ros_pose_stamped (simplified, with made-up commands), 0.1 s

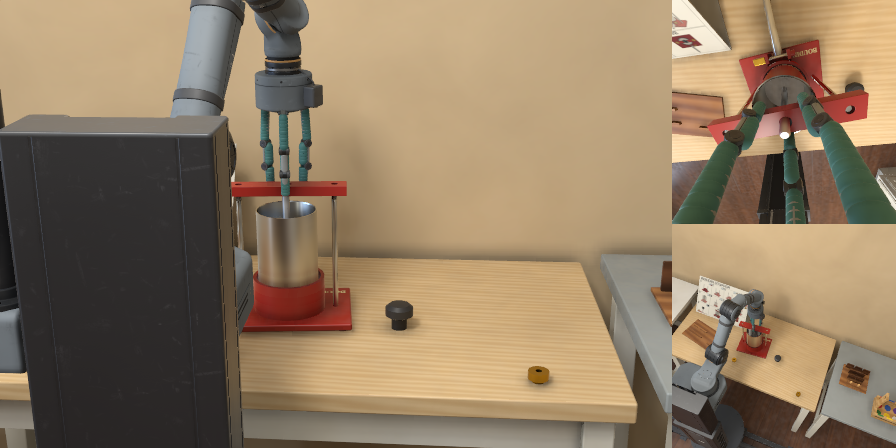R 571 -79 254, 0 0 -100, 58 -81 0, 52. Base. Camera -1083 -338 723, 95 10 -31, 10 -100 -1
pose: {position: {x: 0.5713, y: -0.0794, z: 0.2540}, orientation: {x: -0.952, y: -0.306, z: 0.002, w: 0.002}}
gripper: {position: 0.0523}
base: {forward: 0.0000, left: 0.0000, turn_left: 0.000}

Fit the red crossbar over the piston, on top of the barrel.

pose: {position: {x: 0.5703, y: -0.0794, z: 0.2500}, orientation: {x: -0.952, y: -0.306, z: 0.002, w: 0.002}}
gripper: {position: 0.0464}
base: {forward: 0.0000, left: -0.0002, turn_left: 0.000}
